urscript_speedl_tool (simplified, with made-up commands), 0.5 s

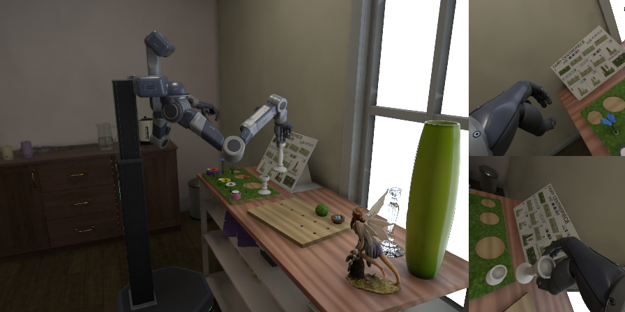R 218 361 1619, 0 100 -1, 40 1 92, 42, tips 15 18 124, 24 74 125, 7 76 125, -10 42 56, -22 42 51. L -137 304 2039, 33 94 8, -91 34 -23, 28, tips 15 -26 124, 23 -68 125, 6 -69 125, -10 -41 66, -21 -39 59. Base. Camera 638, 0 25 97, 100 2 0

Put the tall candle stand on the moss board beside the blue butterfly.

right: speedl(in_tool([0.189, 0.143, 0.023, -0.01, 0.00, -0.45]), a=5)
right: rq_move(183)
right: set_thumb([0.000, 0.000, 0.000])
right: set_index([0.000, 0.000, 0.000])
right: set_middle([0.000, 0.000, 0.000])
right: set_ring([0.000, 0.000, 0.000])
right: set_little([0.000, 0.000, 0.000])
left: speedl(in_tool([-0.001, 0.000, 0.000, 0.00, 0.00, 0.00]), a=5)
left: rq_move(180)
left: set_thumb([0.000, 0.000, 0.000])
left: set_index([0.000, 0.000, 0.000])
left: set_middle([0.000, 0.000, 0.000])
left: set_ring([0.000, 0.000, 0.000])
left: set_little([0.000, 0.000, 0.000])
set_base([0.000, 0.000, 0.000])
